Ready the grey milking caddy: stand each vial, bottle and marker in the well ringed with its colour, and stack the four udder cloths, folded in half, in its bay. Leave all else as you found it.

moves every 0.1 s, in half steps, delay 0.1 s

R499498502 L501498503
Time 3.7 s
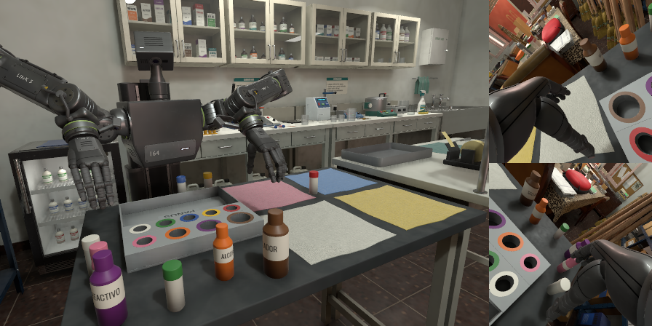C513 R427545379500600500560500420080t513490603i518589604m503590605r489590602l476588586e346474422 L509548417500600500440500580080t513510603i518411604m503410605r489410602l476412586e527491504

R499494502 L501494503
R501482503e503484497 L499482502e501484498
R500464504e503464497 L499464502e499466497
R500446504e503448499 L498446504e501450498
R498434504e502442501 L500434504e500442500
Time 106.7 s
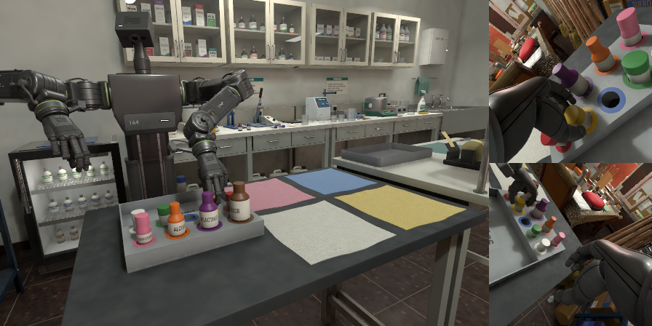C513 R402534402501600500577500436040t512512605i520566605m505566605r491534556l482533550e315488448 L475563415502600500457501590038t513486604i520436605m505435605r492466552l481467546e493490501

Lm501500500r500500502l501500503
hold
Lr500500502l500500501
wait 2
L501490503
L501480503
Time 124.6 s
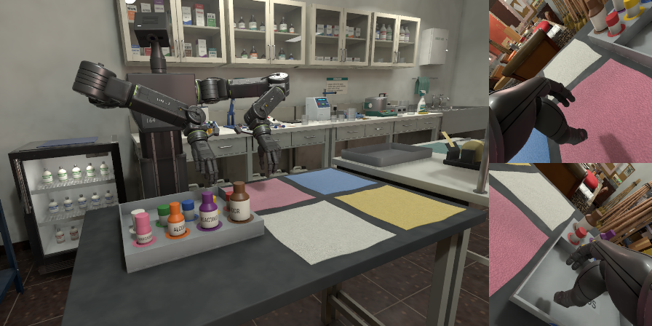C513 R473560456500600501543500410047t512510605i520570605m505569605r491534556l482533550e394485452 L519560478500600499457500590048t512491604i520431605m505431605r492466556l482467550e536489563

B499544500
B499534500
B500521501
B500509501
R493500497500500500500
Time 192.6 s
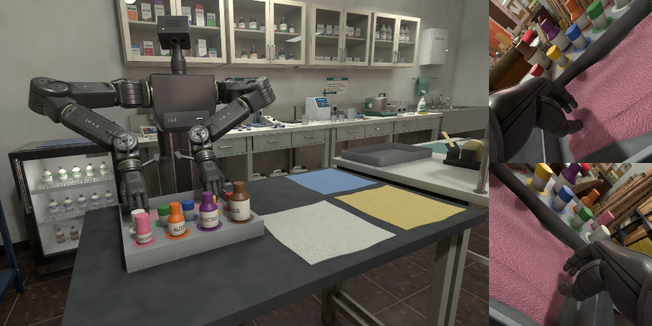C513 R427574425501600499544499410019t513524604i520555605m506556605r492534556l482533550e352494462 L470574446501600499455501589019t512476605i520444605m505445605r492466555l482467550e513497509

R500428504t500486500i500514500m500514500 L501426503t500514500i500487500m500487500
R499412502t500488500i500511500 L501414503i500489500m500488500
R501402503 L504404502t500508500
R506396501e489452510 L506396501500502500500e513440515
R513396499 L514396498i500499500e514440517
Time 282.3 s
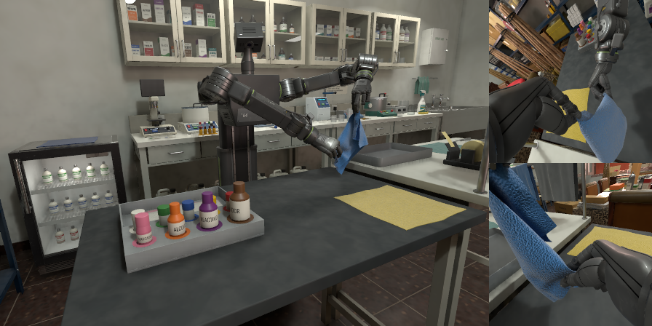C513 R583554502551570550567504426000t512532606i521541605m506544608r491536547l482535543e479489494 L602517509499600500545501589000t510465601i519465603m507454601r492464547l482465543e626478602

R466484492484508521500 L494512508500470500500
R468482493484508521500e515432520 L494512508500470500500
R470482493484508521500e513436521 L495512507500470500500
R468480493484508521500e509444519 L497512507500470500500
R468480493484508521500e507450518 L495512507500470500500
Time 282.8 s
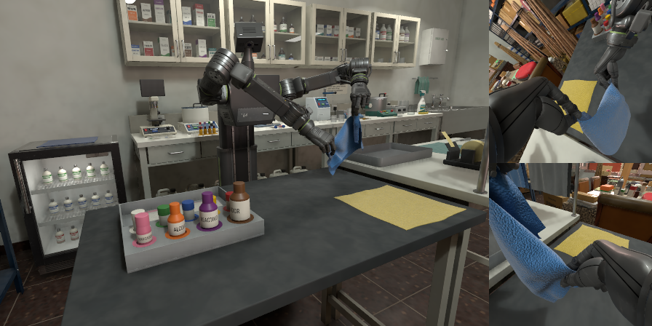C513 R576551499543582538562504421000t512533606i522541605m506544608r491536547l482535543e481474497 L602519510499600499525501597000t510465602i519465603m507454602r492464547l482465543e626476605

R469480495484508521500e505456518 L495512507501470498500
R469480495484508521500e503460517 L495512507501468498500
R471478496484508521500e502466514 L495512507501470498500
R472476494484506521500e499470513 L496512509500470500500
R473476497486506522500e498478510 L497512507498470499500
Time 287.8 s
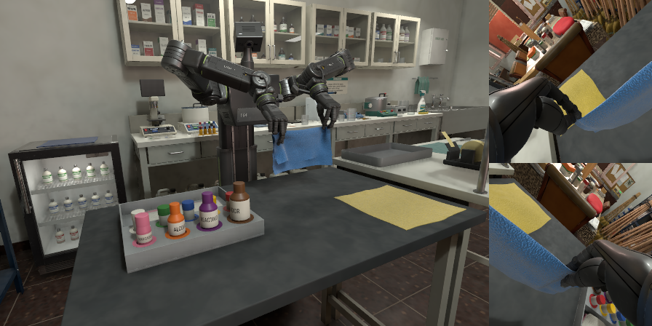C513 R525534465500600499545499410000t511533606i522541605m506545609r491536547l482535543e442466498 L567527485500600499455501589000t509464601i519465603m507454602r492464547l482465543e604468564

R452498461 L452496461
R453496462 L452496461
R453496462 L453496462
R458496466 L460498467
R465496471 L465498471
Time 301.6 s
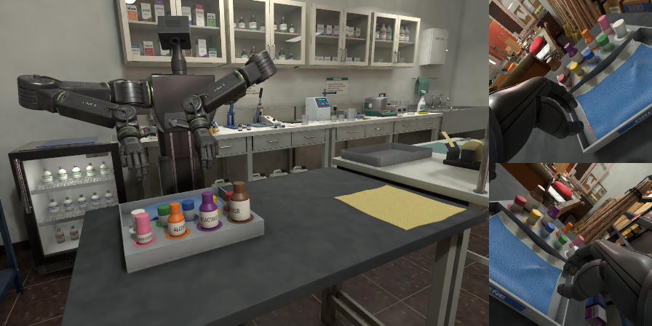C513 R425552437509598482544479412022t513522605i520557605m505557605r491534555l482533550e339490472 L467551458502600497455503589022t513478605i520443605m506444605r492466555l482467550e517475513

B505540500
B506548500
B507554500
B507559500
B508564500
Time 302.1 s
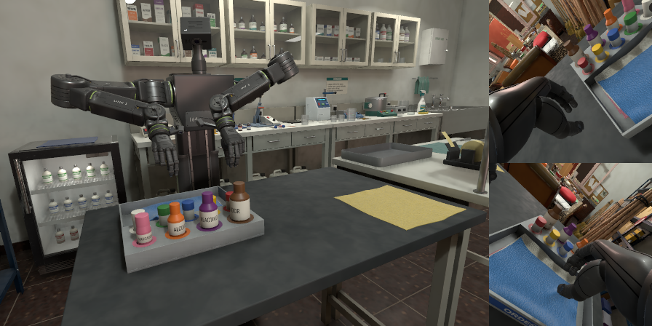C513 R447551445509598481544479412022t513522605i520557605m505557605r491534555l482533550e361490479 L489551466501600497455503589022t513478605i520443605m506444605r492466555l482467550e539475520

B508567500
B508569500
B509569501
B509568500
L499498502 B508565500
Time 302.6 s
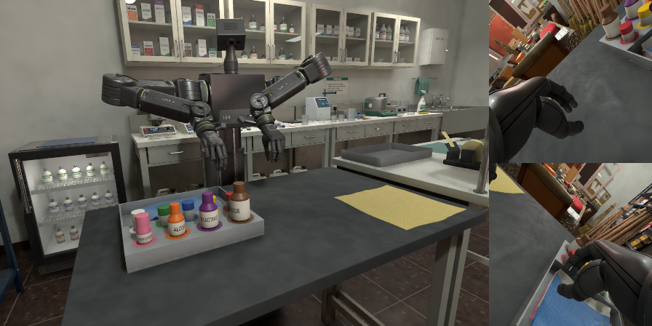C513 R482551457509598481544479412022t513522605i520557605m505557605r491534555l482533550e395490491 L524551478501600497455503589022t513478605i520443605m506444605r492466555l482467550e574475532

B508561500
B507556500
B506551500
B505544500
B505535500
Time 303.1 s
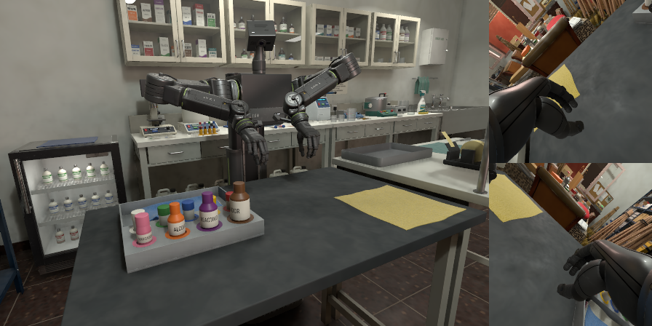C513 R513551467509598481544479412022t513522605i520557605m505557605r491534555l482533550e426490502 L555551489501600497455503589022t513478605i520443605m506444605r492466555l482467550e604475543

B504526500
B502518500
hold
hold
hold
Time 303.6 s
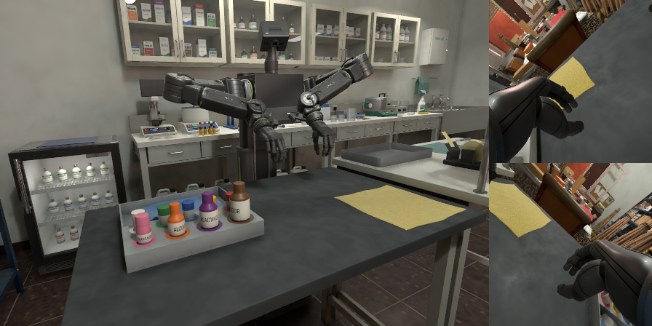C513 R525551471509598481544479412022t513522605i520557605m505557605r491534555l482533550e438490506 L567551493501600497455503589022t513478605i520443605m506444605r492466555l482467550e616475547

hold
hold
hold
hold
hold
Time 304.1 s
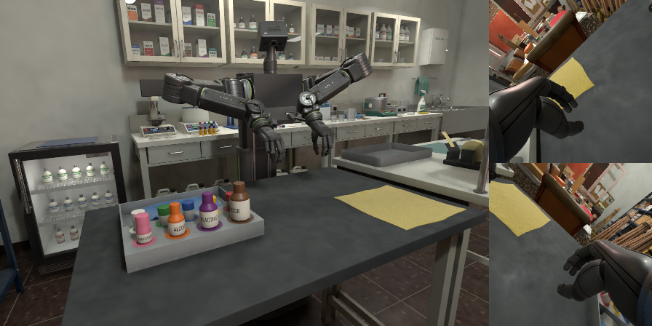C513 R524551471509598481544479412022t513522605i520557605m505557605r491534555l482533550e438490506 L566551493501600497455503589022t513478605i520443605m506444605r492466555l482467550e616475547

hold
R507500499t500496500i500504500m500505500 L507500499t500504500i500495500m500495500
R518500495t500490500i500510500m500510500 L518500495t500510500i500490500m500490500
R530500487502500501500t500485500i500515500m500515500 L530502487t500512500i500488500m500488500
R539500482504500502500t500483500i500517500m500517500 L541502481
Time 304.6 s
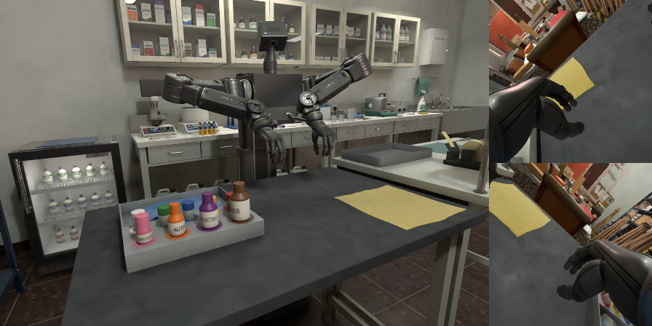C513 R525552471509598481544479412030t513518605i520561605m505561605r491534555l482533550e439490505 L567551492501600497455503589030t513482605i520439605m506439605r492466555l482467550e617475547

R549502474504500502500t500482499i500516500m500518500 L551504474
R559504469504500502500i500512500m500512500 L561504470
R571506464505500502500 L573506462500502500500e529508517
R580504457505502502500t500497500 L582506458e529510517
R586504455505502502500 L588506454e528512517
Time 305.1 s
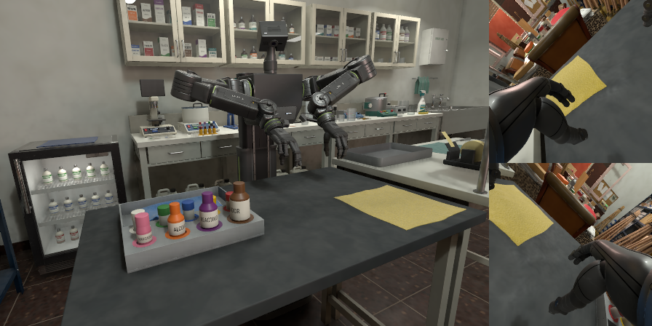C513 R535553465508599485544483412074t513496604i520583605m505583605r491534555l482533550e450488498 L578552486501600497455503589047t513491605i520431605m506431605r492466555l482467550e622477550

R588506454505502502500e600490466 L591506453500500500500e526514516
R588506454505500502500e602492471 L591508453e521518512
R589506452505500502500 L591506453500500500500e519518511
R589504452505500502500 L591508453500502500500e515522506
R589504452505500502500 L591508453e510524502
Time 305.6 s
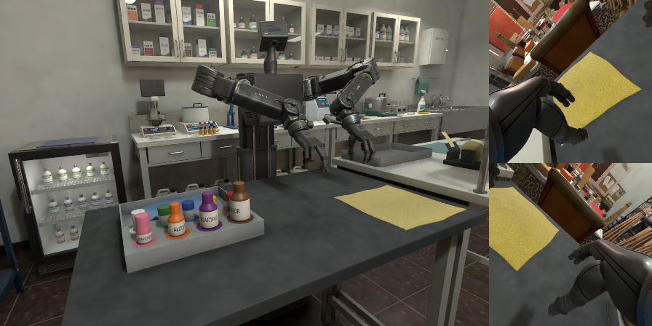C513 R554555454505599490544489411076t512495604i520584605m505583605r491534555l482533550e471486491 L596554476501600498456502590047t513491605i520431605m506431605r492466555l482467550e627479553

R588504454505500502500 L591506453
R588506454505500502500 L589506452
R586506453505502502500 L589506452
R585506452505502502500 L586506453500500500500
R577506455 L580506459
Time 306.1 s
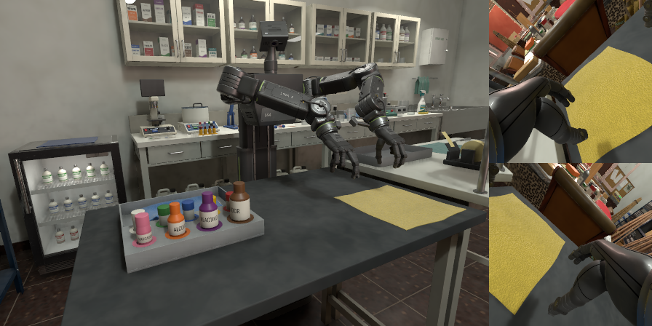C513 R572556444502600495543495410076t512495604i520584605m505584605r491534555l482533550e492489489 L615556465501600499457501590047t513491605i520431605m506431605r492466555l482467550e629484554

R567504462504500502500 L568506465
R554502471 L555504470
R543502477502500501500 L543502477
R529502484 L531502483
R520502489 L520500489498502499500
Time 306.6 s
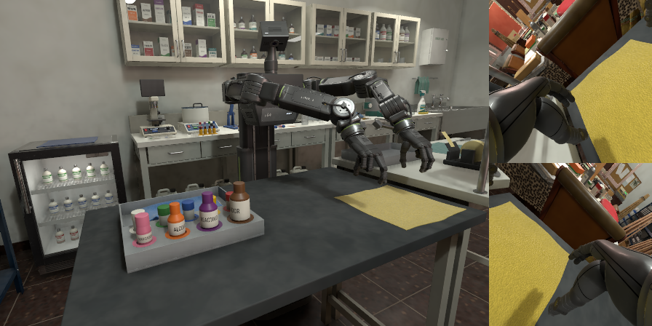C513 R586557436501600499543499410076t512495604i520584605m505584605r491534555l482533550e510495493 L630557457500600500457501590047t513491605i520431605m506431605r492466555l482467550e627492551

L511500496
hold
hold
hold
hold
hold
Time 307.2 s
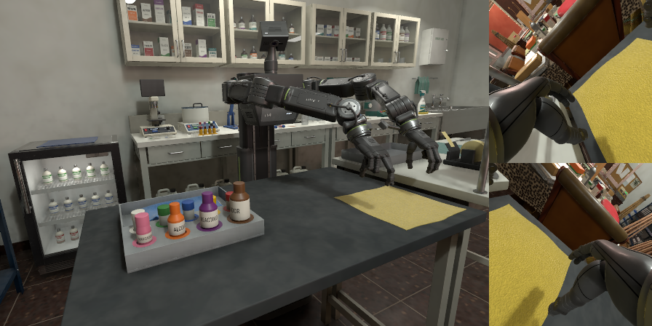C513 R589558435501600499543499410076t512495604i520584605m505584605r491534555l482533550e515497495 L633558455501600499457501590047t513491605i520431605m506431605r492466555l482467550e626494550

R497498501 L497498503
R496496500 L495498502
hold
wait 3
R497502503 L498500504
R497506503 L498502504
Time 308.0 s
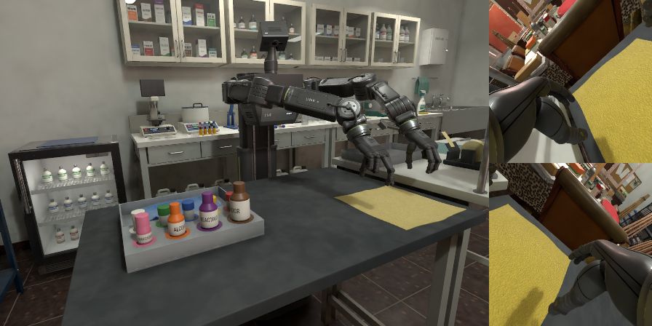C513 R589558434501600499543499410076t512495604i520584605m505584605r491534555l482533550e515497495 L632558455501600499457501590047t513491605i520431605m506431605r492466555l482467550e626494550

R497512503 L497504503
R497516503 L497508503
R495522502 L497512503
R496526500 L497514501e486510487
R496532500 L496518500
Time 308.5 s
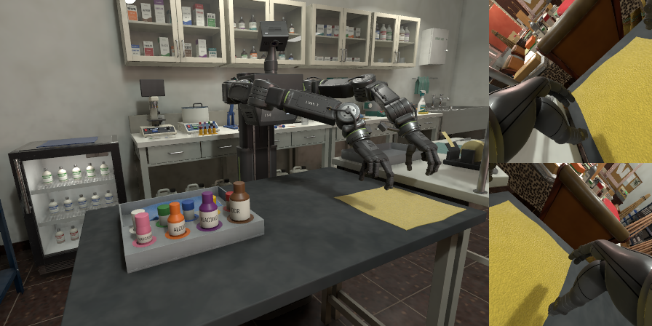C513 R588561434500600499543499410076t512495604i520584605m505584605r491534555l482533550e515499495 L632560455501600499457501590047t513491605i520431605m506431605r492466555l482467550e625495550

R496536500 L494518499
R495540502 L495522502500498500500
R495542502 L495522502
R497540503500500500500 L495522502
R497540503 L496522500500500500500
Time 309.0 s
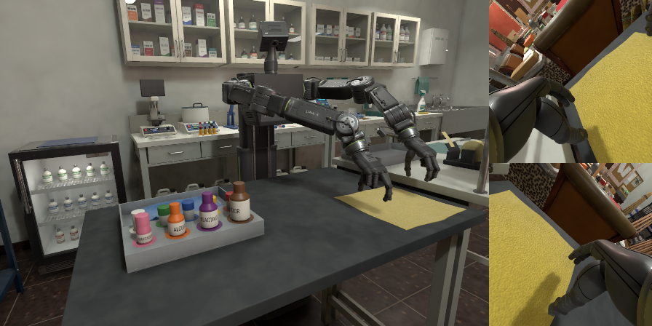C513 R588569433501600499543499410076t512495604i520584605m505584605r491534555l482533550e517504496 L632564454500600499457501590047t513491605i520431605m506431605r492466555l482467550e623497549

R497536503 L496520500
R497532503 L497516501
R498524505 L497512503500500500500
R498520505 L497510503
R497512503 L497506503
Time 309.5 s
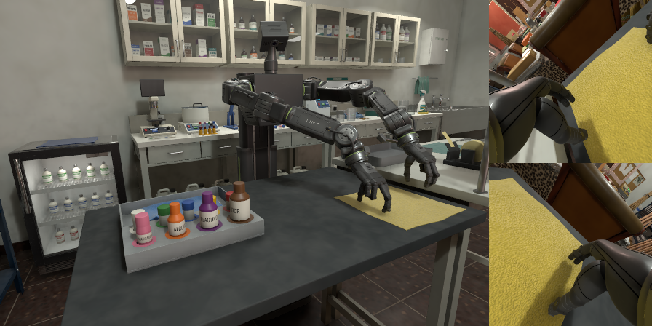C513 R588577433500600500543499410076t512495604i520584605m505584605r491534555l482533550e520509499 L631568454500600499457501590047t513491605i520431605m506431605r492466555l482467550e622500548

R497508503 L498504504
R498504505
hold
hold
hold
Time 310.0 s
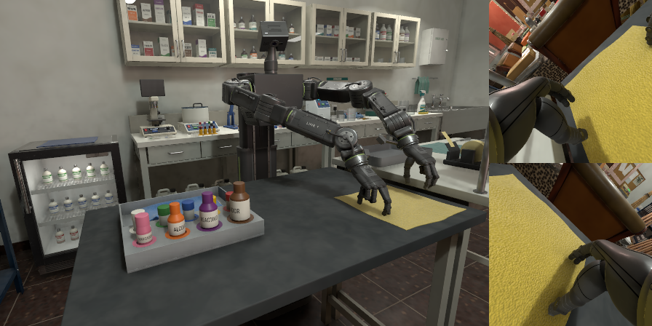C513 R588579433500600499543499410076t512495604i520584605m505584605r491534555l482533550e521511500 L631569454500600499457501590047t513491605i520431605m506431605r492466555l482467550e621501547

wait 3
R495496507
hold
hold
R496498505
hold
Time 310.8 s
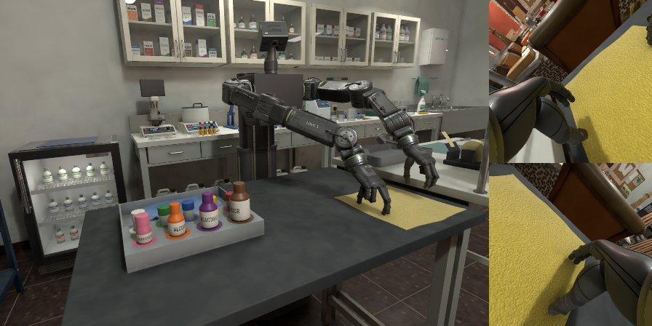C513 R588578434500600499543499410076t512495604i520584605m505584605r491534555l482533550e520511499 L631569454500600499457501590047t513491605i520431605m506431605r492466555l482467550e621501547

hold
R498500505
R498502505
R498504505
R497506503
R497506503
hold
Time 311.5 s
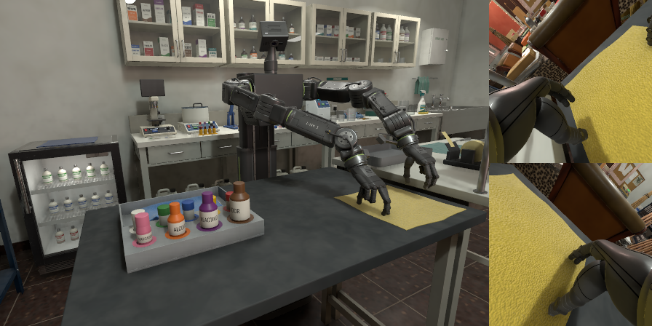C513 R588579434500600499543499410076t512495604i520584605m505584605r491534555l482533550e521511500 L631569454500600499457501590047t513491605i520431605m506431605r492466555l482467550e621501547

hold
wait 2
Rt500501500
R496504505
hold
Rt501502501
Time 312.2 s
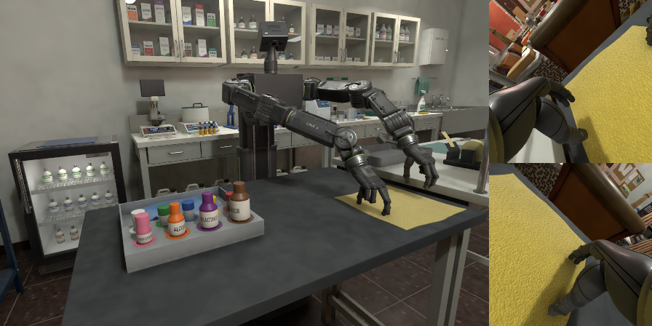C513 R588579434501600499543499410077t512494604i520584605m505584605r491534555l482533550e521512500 L631569454500600499457501590047t513491605i520431605m506431605r492466555l482467550e621501547

hold
hold
hold
hold
R498504504502500501500
Rt500502500i500497500m500498501
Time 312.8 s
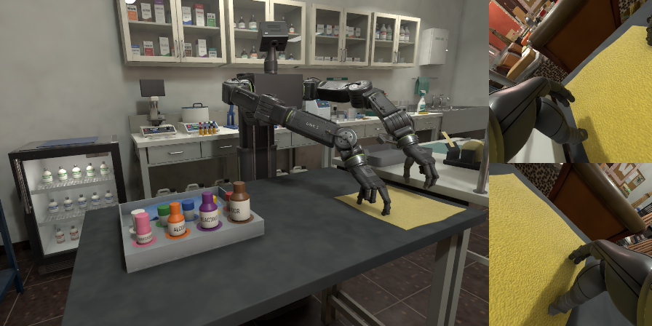C513 R588579434500600499543499410076t513495605i520584605m506584605r491534555l482533550e521512500 L631569454500600499457501590047t513491605i520431605m506431605r492466555l482467550e621501547

Rt500506501m500496500
R496506505t501519502i499491501m500490500r500500498l501500498
Rt501531500i499486502m500484500
R496504505t502534498i499485501m500482499r500500497
Rt502535495i499484500m500484498l501500498
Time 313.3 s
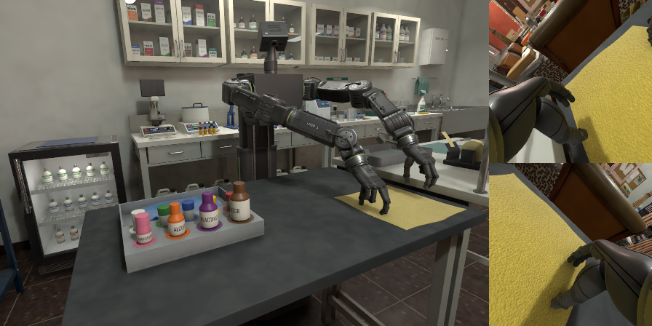C513 R588579434500600500543500410056t512506606i519575607m505573605r491534554l482533548e522512500 L631569454500600499457501590047t513491605i520431605m506431605r492466555l482467550e621501547

Rt502527493i499487498m500491498r500500498
R497506503t502520492i499481496m500487498r500500498l500500498
Rt500504497i500485497m500491499
Rt500492502i500491499m500499501
Rt499477506i501504501m500513503r500500502l500500502
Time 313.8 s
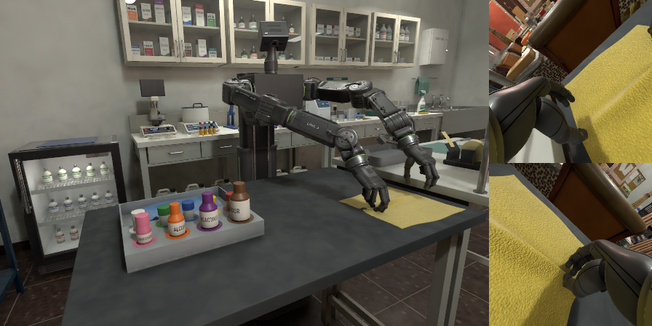C513 R588579433500600499543499410008t514537599i519563605m505554602r491534551l482533546e521512500 L631570454500600499457501590047t513491605i520431605m506431605r492466555l482467550e621501547

Rt499470505i500511501m500519503r500499503l500500503
Rt499475502i500511500m500515501
Rt499484500i501512499m500510500r500500502
Rt499488499i501511499m500508500l500500502
Rt499492499i501510499m500507500 L497500501
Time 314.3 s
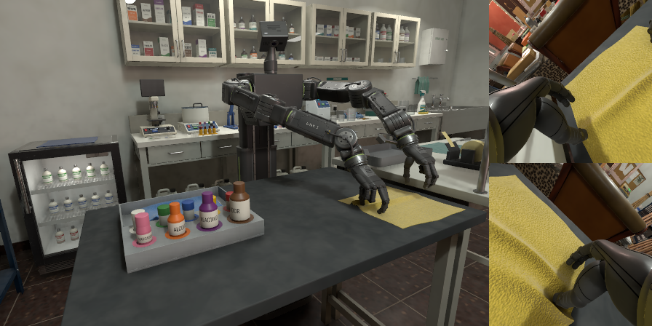C513 R588579434500600500543500410052t513507604i520572605m505571605r491533554l482533549e521512500 L631569454500600499457501590047t513491605i520431605m506431605r492466555l482467550e621501547

Rt500493499m500507500r500500501
Rt500493500i500499500m500508501
Rt500500501i500495500m500504501
R497504503t500505501i499495501m500499501
Rt501516500i499492501m500493500r500501498l501501498
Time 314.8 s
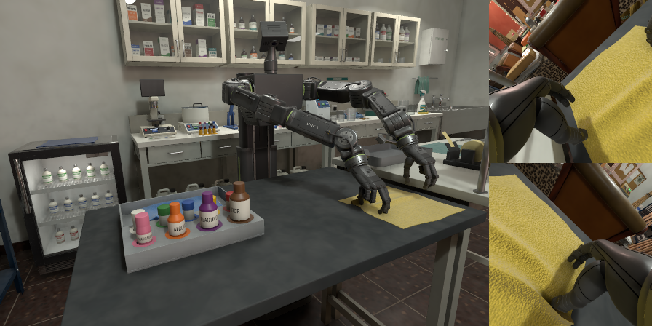C513 R588579434500600500543500410059t513503604i520576605m505572604r491533555l482533550e521512500 L631569454500600499457501590047t513491605i520431605m506431605r492466555l482467550e621501547

Rt501526498i499489501m500488499r500500497
Rt502532495i499485500m500486498
Rt503534492i499482498m500486497r500500498l500500498
Rt502519494i499483497m500489498r500500498
Rt500501500i499485498m500494500r500500498l500500498
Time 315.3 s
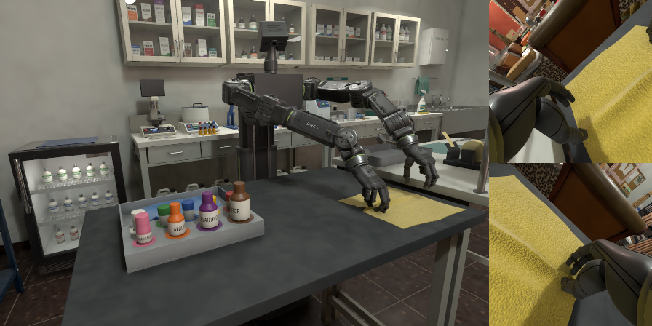C513 R588579433500600500543499410013t515536600i520568605m505555602r492534552l482534547e522512500 L631569454500600499457501590047t513491605i520431605m506431605r492466555l482467550e621501547

Rt499492503i500488499m500498501r500500498l501500498
Rt499490504i500490500m500501502r500500498
Rt499492503i500491500r500500498l500501498
R494504508t499494502i500492499r500501499
Rt499496501m500501501
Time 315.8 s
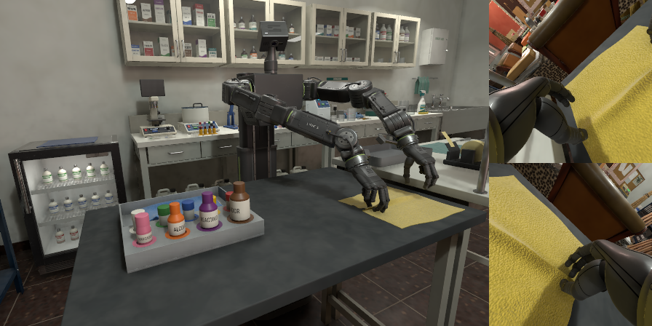C513 R588579433501600499543499410018t513528603i520565606m505552604r492534549l482534545e522512500 L631569454500600499457501590047t513491605i520431605m506431605r492466555l482467550e621501547

Rt500497501i499492499r500501501l500500501
Rt500497501r500500502l500499502
Ri499493500r500500503l500499503
Rt500497500
Rm500501500r500500502l501500502
Rt500501500i500491499m500499500
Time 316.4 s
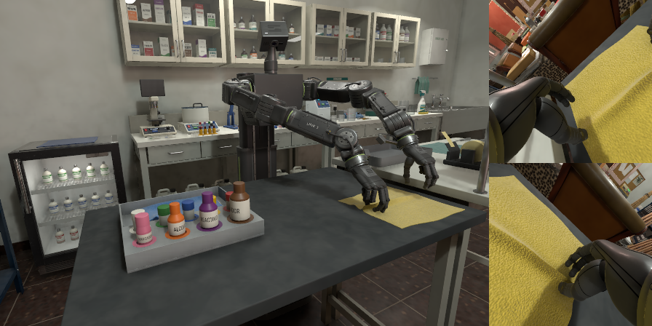C513 R588579433501600499543499410023t513524604i520566606m505553605r492534552l482533547e521512500 L631569454500600499457501590047t513491605i520431605m506431605r492466555l482467550e621501547

R495504507t501507498i499489498m500497499
R495502507t501514496i499485497m500494497r500500498l500500498
R494500508t501515495i499484497m500493497
Rt500508498i499488498m500496499r500500498
Rt500501500m500499500r500500498l500500498
